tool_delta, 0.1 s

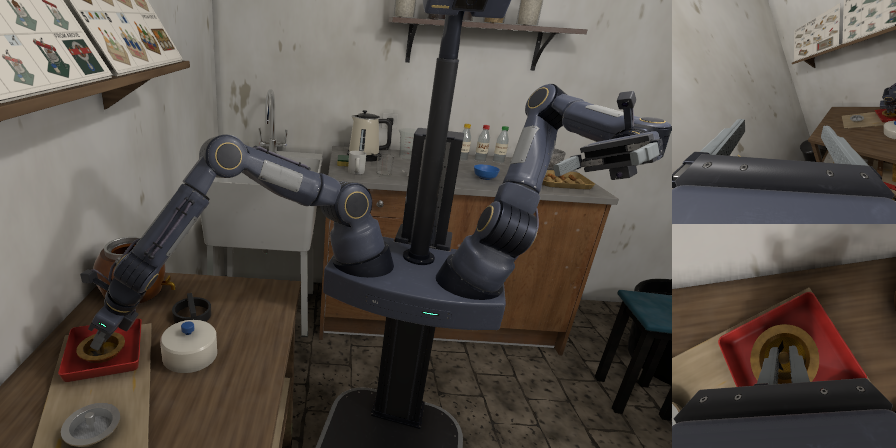R -505 705 855, -50 87 4, 8 0 100, 15. L 442 190 730, -76 7 -64, -56 41 72, 110. Base. Camera 756, 2 41 91, 100 -6 0

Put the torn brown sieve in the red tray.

R497500505500500500485 L500500500500500500500 B500500500
